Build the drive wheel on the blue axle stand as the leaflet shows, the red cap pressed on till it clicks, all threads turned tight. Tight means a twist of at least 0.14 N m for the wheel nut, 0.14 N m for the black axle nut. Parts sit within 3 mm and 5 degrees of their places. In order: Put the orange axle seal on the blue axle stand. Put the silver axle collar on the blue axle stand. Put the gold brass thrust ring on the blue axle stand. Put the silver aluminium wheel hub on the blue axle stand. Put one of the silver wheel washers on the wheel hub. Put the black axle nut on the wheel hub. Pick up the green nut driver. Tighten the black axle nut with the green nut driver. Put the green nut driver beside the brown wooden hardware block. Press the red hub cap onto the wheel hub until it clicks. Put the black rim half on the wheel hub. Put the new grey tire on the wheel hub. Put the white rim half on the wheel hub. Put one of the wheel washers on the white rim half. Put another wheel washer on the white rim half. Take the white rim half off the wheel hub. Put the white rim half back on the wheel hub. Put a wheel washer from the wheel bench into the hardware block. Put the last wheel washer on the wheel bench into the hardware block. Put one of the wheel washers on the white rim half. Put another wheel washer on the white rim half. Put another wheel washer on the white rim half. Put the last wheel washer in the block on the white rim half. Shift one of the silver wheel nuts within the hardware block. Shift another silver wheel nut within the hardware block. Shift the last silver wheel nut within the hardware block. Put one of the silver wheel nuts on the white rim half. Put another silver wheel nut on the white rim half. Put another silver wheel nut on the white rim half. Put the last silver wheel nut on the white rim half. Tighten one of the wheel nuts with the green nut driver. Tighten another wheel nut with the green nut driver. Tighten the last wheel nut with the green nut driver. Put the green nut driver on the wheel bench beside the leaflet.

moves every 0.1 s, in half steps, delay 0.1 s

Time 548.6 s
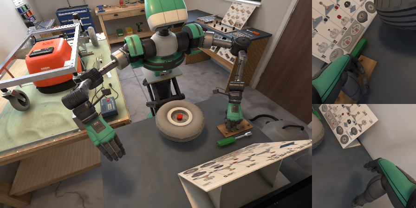C543 R449621325500600500574500433095t515492624i521602626m504602625r488603622l473600604e404600415 L587668379500600500521500598002t518466606i519443608m506457568r490460561l479460555e624598478

Lm500499497r500499498l500499498
hold
hold
L500498500r499499499
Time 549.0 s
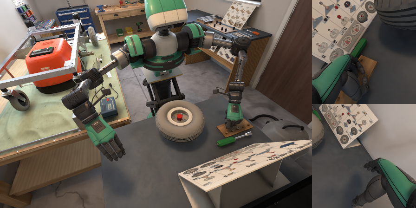C543 R449621325500600500574500433095t515492624i521602626m504602625r488603622l473600604e404600415 L587668379500600500521500598002t518466606i519443608m506456565r490459558l479459553e624598478

L500496500
L500494500
L500490500
L500482500
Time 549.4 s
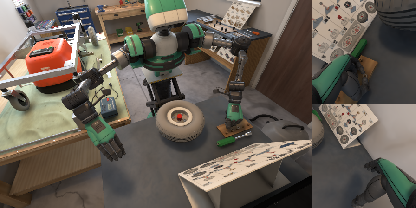C543 R449621325500600500574500433095t515492624i521602626m504602625r488603622l473600604e404600415 L587668379500600500521500598002t518466607i519443608m506456565r490459558l479459552e625598478

L500472500
L499466497
L498466490
L491476472
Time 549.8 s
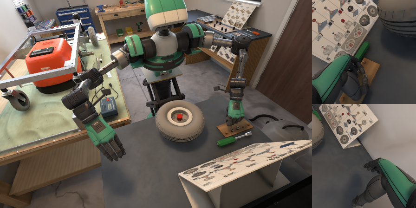C543 R449621325500600500574500433095t515492624i521602626m504602625r488603622l473600604e404600415 L587662378500600500521500598002t518467607i519443608m506456565r490459558l479459552e625597478

L487486450
L481498439e474498445
L484508443e472500444
L488518462
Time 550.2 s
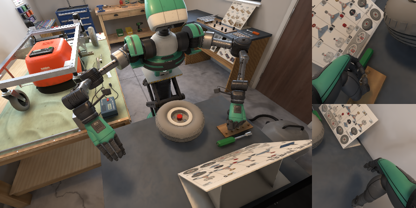C543 R449621325500600500574500433095t515492624i521602626m504602625r488603622l473600604e404600415 L584660369500600500521500598002t518467607i519443608m506456565r490459558l479459552e621596471

L495526482
L498518495
hold
hold
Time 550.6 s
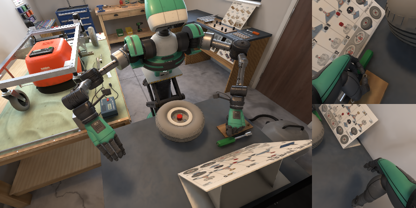C543 R449621325500600500574500433095t515492624i521602626m504602625r488603622l473600604e404600415 L583664365500600500521500598002t518467607i519443608m506456565r490459558l479459552e618598465

hold
L499502497
L500502496
L499502497
L500502500
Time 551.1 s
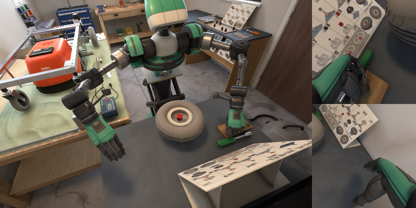C543 R449621325500600500574500433095t515492624i521602626m504602625r488603622l473600604e404600415 L582664364500600500521500598002t518467607i519443608m506456565r490459558l479459552e617598465

L500504500
L500506500
L500504500
L502504501
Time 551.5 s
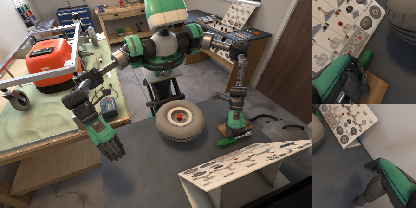C543 R449621325500600500574500433095t515492624i521602626m504602625r488603622l473600604e404600415 L582665364500600500521500598002t518467607i519443608m506456565r490459558l479459552e617598465

hold
hold
hold
Lt500498499i500502499
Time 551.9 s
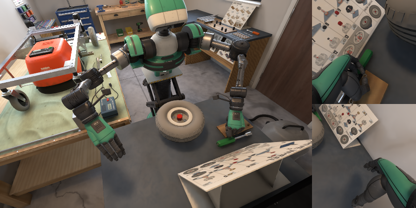C543 R449621325500600500574500433095t515492624i521602626m504602625r488603622l473600604e404600415 L582666364500600500521500598002t518466607i519443608m506456565r490459558l479459552e617599465

Lt500500501i500501500
Lt500501500i500499500
Lt500502500i500498500
Lt500503501i500497500
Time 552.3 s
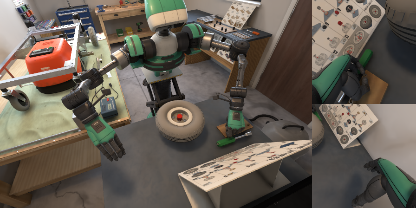C543 R449621325500600500574500433095t515492624i521602626m504602625r488603622l473600604e404600415 L582666364500600500521500598003t518467607i519443608m506456565r490459558l479459552e617599465

Lt500503500i500497500
Li499496500m500501504r500500503l500502502
Lt500500499m500500506r500500504l501502503
Lm500500506r500501503l500501505
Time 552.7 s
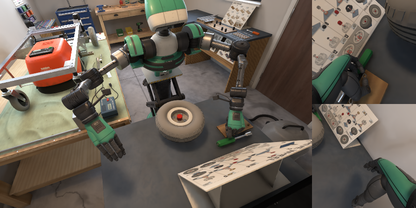C543 R449621325500600500574500433095t515492624i521602626m504602625r488603622l473600604e404600415 L583666364500600500521500598008t518470607i519439608m506456566r490459558l478459553e617599465

Lm500500505r500500502
L500492500m500500502r500500502l500500503
L500482500m500500502r500500503
L500472500
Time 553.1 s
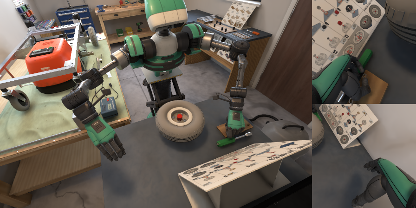C543 R449621325500600500574500433095t515492624i521602626m504602625r488603622l473600604e404600415 L582666364500600500521500598008t518470606i518437608m506457572r490459562l478461558e617599465

L498466499m500500502r500500502l501500501
L497472501r500500502
L499486502
hold
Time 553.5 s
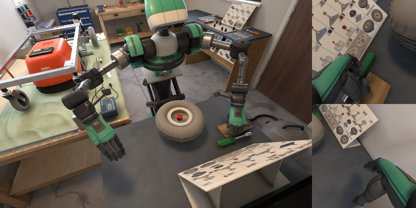C543 R449621325500600500574500433095t515492624i521602626m504602625r488603622l473600604e404600415 L582660364500600499521500598008t518470606i518437608m506457574r490459565l479461559e618597465

hold
hold
L502478501t500503500i500497500
L505456504
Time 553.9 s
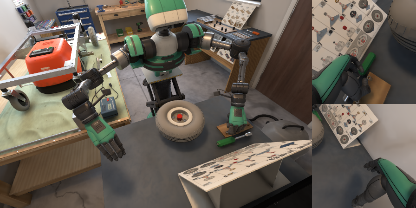C543 R449621325500600500574500433095t515492624i521602626m504602625r488603622l473600604e404600415 L582659364500600500521500598008t518470606i518436608m506457574r490459566l479461559e618596465

L518454519500498500500
L535470535500496500500e522482540
L557490554500494500500e529488559
L572502565500492500500e531496573
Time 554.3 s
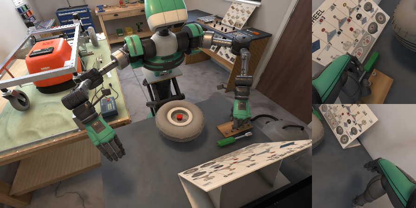C543 R449621325500600500574500433095t515492624i521602626m504602625r488603622l473600604e404600415 L588651369501600499519501598012t518472606i518434608m506457574r490459566l479461559e621593470

L580510572502492501500e530502581
L579510574502492501500e525502583
L571514566502492501500
L561520555500494500500
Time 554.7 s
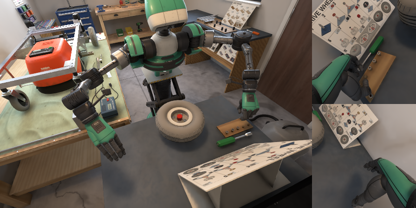C543 R449621325500600500574500433095t515492624i521602626m504602625r488603622l473600604e404600415 L604653383500600500513500599012t518473606i518434608m506457574r490459566l479461559e628593486

L538530537
L520536520500498500500
L507526505
L502510501
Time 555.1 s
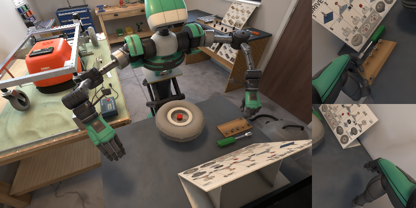C543 R449621325500600500574500433095t515492624i521602626m504602625r488603622l473600604e404600415 L612660389500600499511501599012t518473606i518434608m506457574r490459566l479461559e629595494

hold
hold
L497512501
L496524500503500499500
L496532500
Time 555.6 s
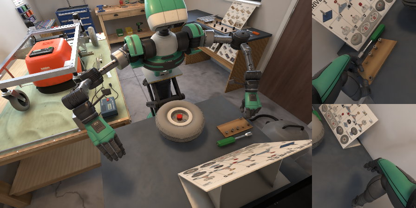C543 R449621325500600500574500433095t515492624i521602626m504602625r488603622l473600604e404600415 L611661389500600499511501599012t518473606i518434608m506457574r490459566l479461559e629595494

L498528499500500500500
L500524500
L499520502
hold
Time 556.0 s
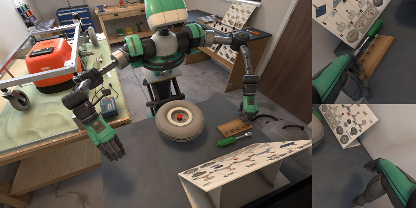C543 R449621325500600500574500433095t515492624i521602626m504602625r488603622l473600604e404600415 L611667389500600501511499599012t518473606i518434608m506457574r490459566l479461559e629597493

L500504500
hold
hold
Lt500497500i500503500
Lt500495500i500505500
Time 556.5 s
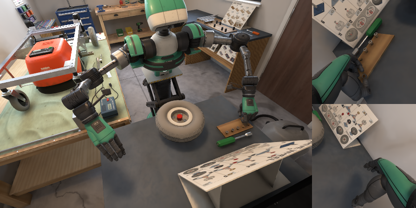C543 R449621325500600500574500433095t515492624i521602626m504602625r488603622l473600604e404600415 L611668389500600500511500599012t518472606i518434608m506457574r490459566l479461559e629598493

Li500505500
Li501505500
Lt500498500i501505500
Li501505500
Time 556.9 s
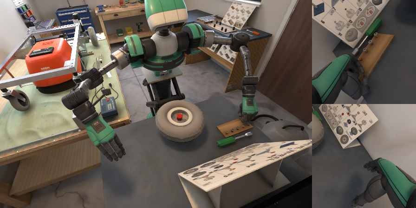C543 R449621325500600500574500433095t515492624i521602626m504602625r488603622l473600604e404600415 L611668389500600500511500599004t518468606i518440608m506457574r490459566l479461559e629598493

Lt500498500i500505500
Lt500501499i500501499
Lt500498499i500502498m500500498r500500499l500500499
Lt500497498i500503497m500500497r500500497l500500497
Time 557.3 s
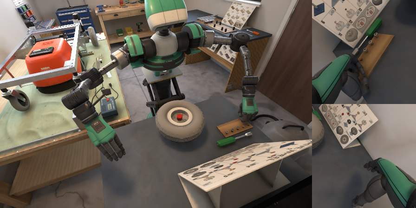C543 R449621325500600500574500433095t515492624i521602626m504602625r488603622l473600604e404600415 L611668389500600500511500599003t518467606i519443608m506457574r490459566l479461559e629598493

Lt500496499m500500497
Li501504498m500500497r500500497l501500497
Lm500500497r500500497l501499498
Lm500500497l501499498
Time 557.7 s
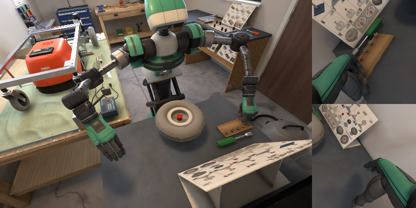C543 R449621325500600500574500433095t515492624i521602626m504602625r488603622l473600604e404600415 L611668389500600500511500599002t518466606i518442608m506456570r490459562l479461556e629598493

Lm500500497r500500497l500500498
hold
Lm500500497r500499498l500499498
hold
hold
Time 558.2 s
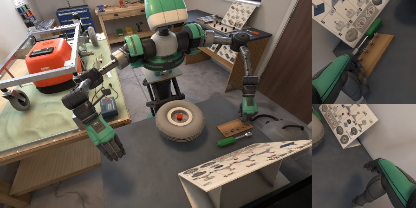C543 R449621325500600500574500433095t515492624i521602626m504602625r488603622l473600604e404600415 L611668389500600500511500599002t518466606i519442608m506456566r490459559l479460553e629598493

L500498500m500499499r500499499
L500496500
L500494500
L500490500
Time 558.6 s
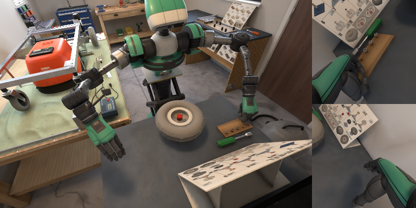C543 R449621325500600500574500433095t515492624i521602626m504602625r488603622l473600604e404600415 L611668389500600500511500599002t518466606i519443608m506456564r490458558l479459552e629598493

L500478500
L499468497
L497462483e499484487
L494466464
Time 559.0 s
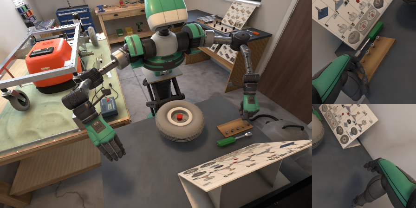C543 R449621325500600500574500433095t515492624i521602626m504602625r488603622l473600604e404600415 L611663389500600500511500599002t518466606i519443608m506455564r490458558l479459552e629597493

L490478439
L487496426
L488516442
L494528469
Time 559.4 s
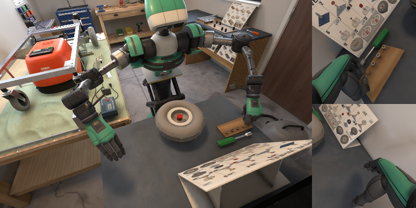C543 R449621325500600500574500433095t515492624i521602626m504602625r488603622l473600604e404600415 L608660376500600501511499599002t518466607i519443608m506455564r490458558l479459552e627595483

L498522490
hold
hold
hold
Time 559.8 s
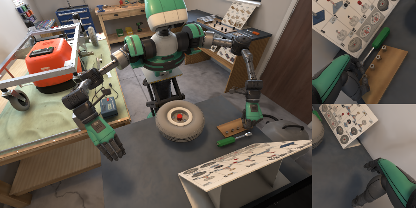C543 R449621325500600500574500433095t515492624i521602626m504602625r488603622l473600604e404600415 L607664374500600500511500599002t518466607i519443608m506455564r490458558l479459552e625597479

L501502498
L502504496
L502504496
L502504501
L501504503
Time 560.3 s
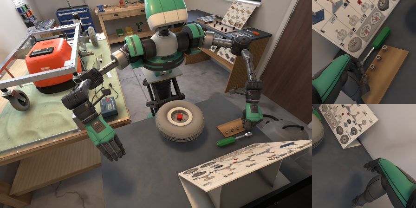C543 R449621325500600500574500433095t515492624i521602626m504602625r488603622l473600604e404600415 L608664373500600500511500599002t518466607i519443608m506455564r490458558l479459552e625598478

L499506502
L500504500
L500504500
hold
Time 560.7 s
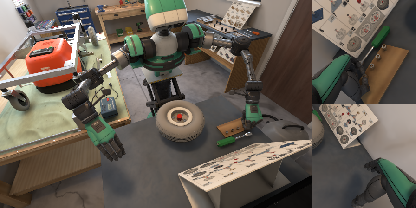C543 R449621325500600500574500433095t515492624i521602626m504602625r488603622l473600604e404600415 L608665374500600500511500599002t518466607i519443608m506455564r490458558l479459552e625598478

hold
Li500503499
Lt500499500i500501500
Lt500501500i500499500
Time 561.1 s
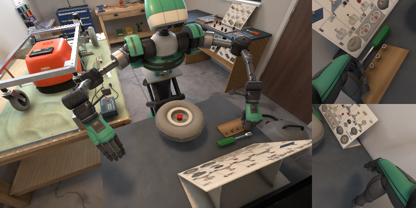C543 R449621325500600500574500433095t515492624i521602626m504602625r488603622l473600604e404600415 L608666374500600500511500599002t518466606i519443608m506455564r490458558l479459552e625598478

Lt500502500
Lt500503501i500498500
Lt500503500i500497500
Li499495500m500501504r500502503l500501502
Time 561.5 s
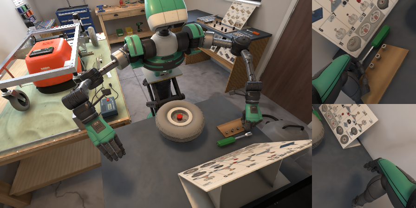C543 R449621325500600500574500433095t515492624i521602626m504602625r488603622l473600604e404600415 L608666374500600500511500599005t517468607i519441608m506455564r490458558l479459552e625598478

Lm500501507r500503504
Lm500501507r500501506l500501505
Lm500500505
L500498500r500499503l500501504
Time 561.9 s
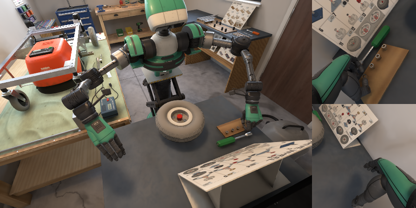C543 R449621325500600500574500433095t515492624i521602626m504602625r488603622l473600604e404600415 L608666374500600500511500599008t517470606i518437608m506457571r490460562l478460555e625598478

L500488500m500500502r500500502l500500502
L500478500
L500468500
L500468500l501500501
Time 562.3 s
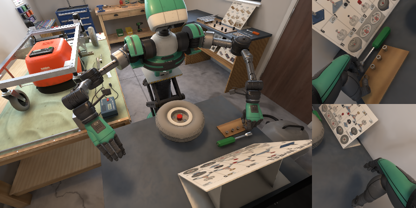C543 R449621325500600500574500433095t515492624i521602626m504602625r488603622l473600604e404600415 L608664374500600500511500599009t517470606i518436608m506457574r490460565l478461559e625597478

L500476500
hold
hold
hold
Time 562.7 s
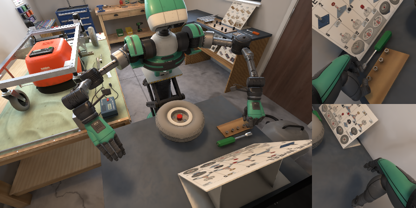C543 R449621325500600500574500433095t515492624i521602626m504602625r488603622l473600604e404600415 L608659374500600500511500599008t517470606i518436608m506457574r490460566l479461560e625596479

Lt500500501i500499502
Lt500506509i498491511
Lt501519517i497475517
Lt501534515i498467512
Lt499532508i500473504
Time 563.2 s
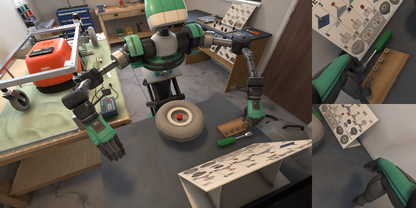C543 R449621325500600500574500433095t515492624i521602626m504602625r488603622l473600604e404600415 L608659373500600500511500599031t518483620i515417624m506457574r490460566l479461560e625596479

Lt498521501
Lt497510498i500493498
Li500497499
hold
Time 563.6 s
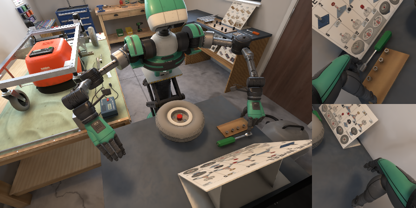C543 R449621325500600500574500433095t515492624i521602626m504602625r488603622l473600604e404600415 L608659373500600500511500599069t516511623i515397625m506457574r490460566l479461560e625596479

hold
hold
L501484503500500504500t500494502i500502501
L503472503500500511500t500488501i500507501
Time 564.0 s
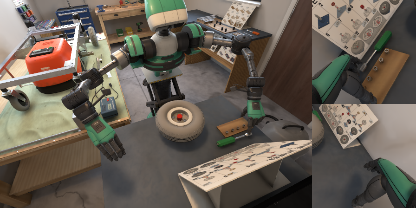C543 R449621325500600500574500433095t515492624i521602626m504602625r488603622l473600604e404600415 L608659374500600500511500599071t515512623i515395624m506457574r490460566l479461560e625596479

L503474503497502521500t500485501i500512501e503496508
L505488504496502529500t500489500i500513501
L505500502495502526500t500490500i500512500
L504512502496500518500t500488500i500512500
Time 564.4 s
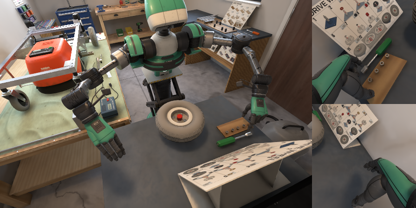C543 R449621325500600500574500433095t515492624i521602626m504602625r488603622l473600604e404600415 L608655374485599499512503599048t515496625i515409626m506457574r490460566l479461560e626596481

L502510501t500488500i500511500
Lt500490500i500512500
Lt500491500i500512500
Lt500491500i500513500
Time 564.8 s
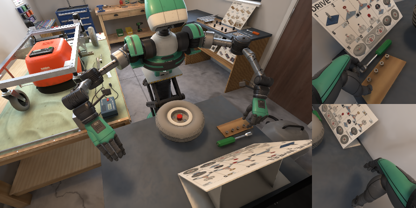C543 R449621325500600500574500433095t515492624i521602626m504602625r488603622l473600604e404600415 L608656374479598498512504599027t515483625i515425626m506457574r490460566l479461560e626598481

Lt500491500i500506500
Lt500498500i500503500
Lt500491498i501511497m500500499r500500499l500500499
L497500501500502500500t500498500i500503500m500499500r500500501l500501500
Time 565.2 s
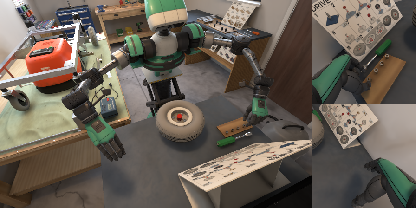C543 R449621325500600500574500433095t515492624i521602626m504602625r488603622l473600604e404600415 L608657374479598498512504599015t515475625i515433626m506457574r490460566l479461560e626598481

L498510499499508502500t500494499i500505499r499500500l500500499
L498522499499516502500t501487496i502511496m500500498r500499498l500500498
L501530498502514501500t500500501i500497500m500500501r500499500l500499500
L501530498500508500500t500504501r500500501l500500501
